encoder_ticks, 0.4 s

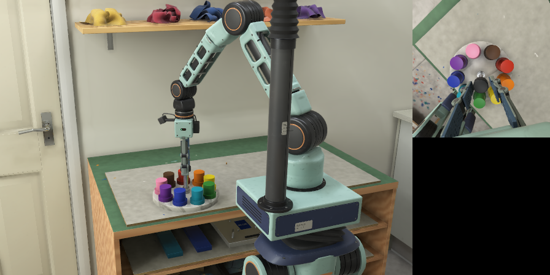R joints -30 30 -4 110 3 41 -43, 440 208 987, -1 -1 -100, 92 -38 0, 46. Torso joints 440. Base. Camera -1021 667 1607, 89 -33 -32, -35 -94 0
1701,2386,2000,3297,2081,2516,1561,46,440,0,0,2048

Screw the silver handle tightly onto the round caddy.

1580,2398,1849,3297,2195,2522,2037,24,440,0,0,2048
